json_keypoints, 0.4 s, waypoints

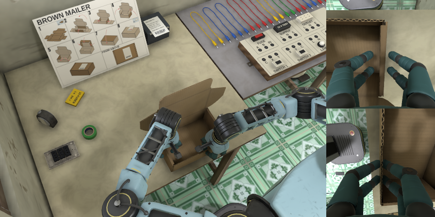R 359 17 59, 11 0 -99, 99 -7 11, 0, tips 18 -5 130, 19 7 131, -19 6 130, -19 -6 130. L 447 164 66, 1 0 -100, 8 100 0, 28, tips 18 22 131, 19 -22 131, -19 -22 131, -19 22 131. Base. Camera 94 435 1098, 42 -30 -86, -53 -85 3
{"right": {"points": [346.3, 17.3, 177.8, 349.4, 17.8, 57.5, 369.2, 16.4, 59.6], "thumb": [18.3, -5.5, 129.6], "index": [18.6, 6.8, 130.6], "middle": [-18.6, 6.0, 130.5], "ring": [-18.6, -6.3, 130.0]}, "left": {"points": [446.3, 163.8, 186.1, 449.3, 187.3, 66.1, 445.4, 139.8, 66.2], "thumb": [18.2, 22.3, 130.8], "index": [18.6, -21.6, 131.0], "middle": [-18.6, -21.5, 131.0], "ring": [-18.6, 21.8, 130.9]}, "base": [0.0, 0.0, 0.000]}

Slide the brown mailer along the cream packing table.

{"right": {"points": [346.7, 17.6, 171.9, 349.8, 17.8, 51.5, 369.7, 16.4, 53.7], "thumb": [18.4, 15.5, 117.3], "index": [18.6, -27.8, 105.3], "middle": [-18.6, -27.1, 106.4], "ring": [-18.6, 26.2, 106.3]}, "left": {"points": [448.7, 185.1, 218.1, 450.5, 208.7, 97.9, 446.4, 159.6, 98.3], "thumb": [18.3, 22.5, 130.9], "index": [18.6, -21.8, 130.9], "middle": [-18.6, -22.3, 131.3], "ring": [-18.6, 22.4, 131.1]}, "base": [-0.1, -0.3, 0.000]}
